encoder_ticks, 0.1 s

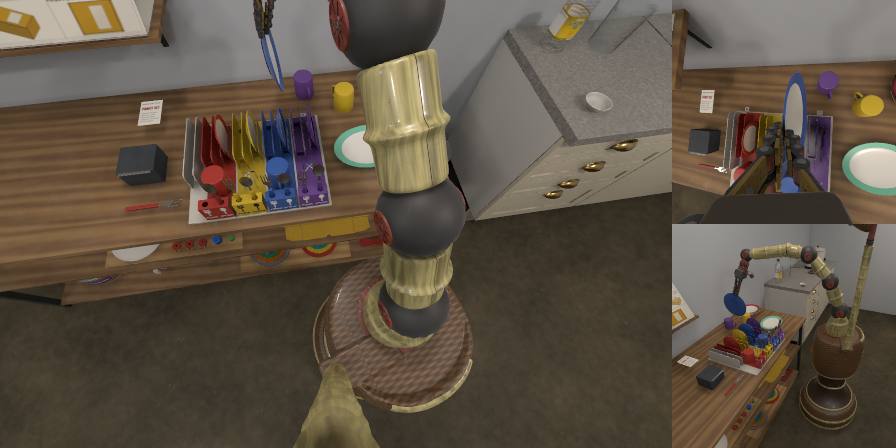R joints 3 24 9 66 11 63 6, 789 6 383, 32 15 -93, -18 -96 -22, 3. Torso joints 126. Base. Camera 33 165 833, 36 -18 -92, -44 -90 0
2085,2323,2147,2794,2175,2766,2112,3,126,0,0,2048

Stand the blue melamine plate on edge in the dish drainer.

2059,2286,2166,2841,2228,2740,2142,0,126,0,0,2048
